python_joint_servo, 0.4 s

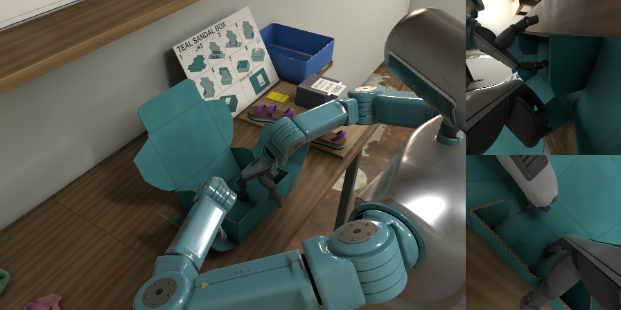R joints 73 17 -82 103 49 -90 74, 433 -5 33, -27 -3 -96, 95 14 -27, 96, tips 16 -8 123, 21 104 125, 5 102 126. L joints 68 48 -81 114 33 -43 -19, 536 128 64, 72 15 -67, -12 99 8, 0, tips 16 -38 105, 19 -51 108, 7 -45 63. Torso joints 339. Base. Camera -76 663 853, 53 -58 -62, -74 -67 -1
right.servo_j([1.278, 0.295, -1.424, 1.797, 0.852, -1.572, 1.289])
right.gripper.move(0.096)
right.move_thumb(0.016, -0.008, 0.123)
right.move_index(0.021, 0.104, 0.125)
right.move_middle(0.005, 0.102, 0.126)
left.servo_j([1.187, 0.835, -1.405, 1.997, 0.577, -0.749, -0.335])
left.gripper.move(0.000)
left.move_thumb(0.016, -0.038, 0.105)
left.move_index(0.019, -0.051, 0.108)
left.move_middle(0.007, -0.045, 0.063)
torso.move(0.339)
base.move(0.000, 0.000, 0.000)

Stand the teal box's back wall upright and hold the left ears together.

right.servo_j([1.276, 0.288, -1.423, 1.763, 0.869, -1.569, 1.273])
right.move_thumb(0.017, -0.007, 0.123)
right.move_index(0.022, 0.106, 0.125)
right.move_middle(0.002, 0.114, 0.124)
left.servo_j([0.927, 0.843, -1.318, 2.034, 0.051, -0.688, -0.177])
left.move_thumb(0.021, -0.057, 0.092)
left.move_index(0.024, -0.032, 0.092)
torso.move(0.338)
